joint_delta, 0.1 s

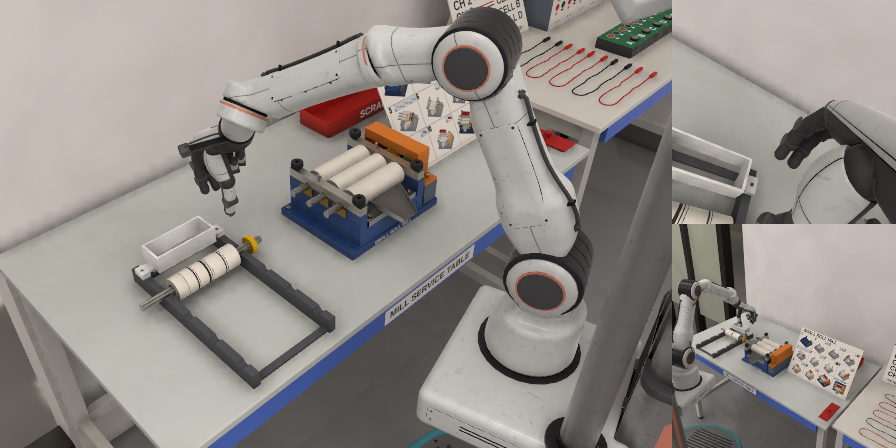R joints -4 20 100 -46 39 47, 717 -7 949, -1 -1 -100, 89 -46 0, 71, tips 21 21 177, 34 112 178, 9 113 178, -14 57 94, -30 55 85. Torso joints 470. Base. Camera -41 831 1762, 39 -67 -63, -87 -50 0

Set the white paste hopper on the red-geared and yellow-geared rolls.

R474544456532473457499t500500500i500500500r500500500l500500500
